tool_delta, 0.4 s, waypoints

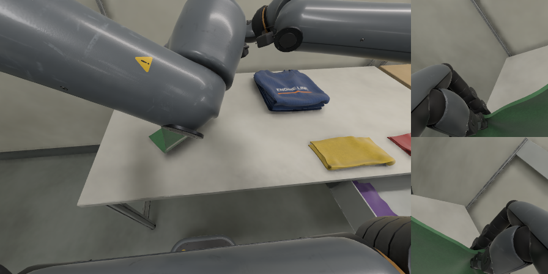R 47 228 449, -21 96 18, -74 -28 61, 0, tips 14 39 124, 24 49 125, 6 52 126, -13 48 121. L -94 230 297, -18 96 19, 71 26 -66, 0, tips 15 -43 123, 24 -50 125, 6 -51 125, -13 -47 121. Base. Head -5 52. Camera 1365, 0 79 61, 100 0 0

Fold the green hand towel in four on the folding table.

R502466522504500500500t509543475i498474487m500484491r500501500 L501535522496500500501t508461477i498525487m500513493r500499500 B500500500
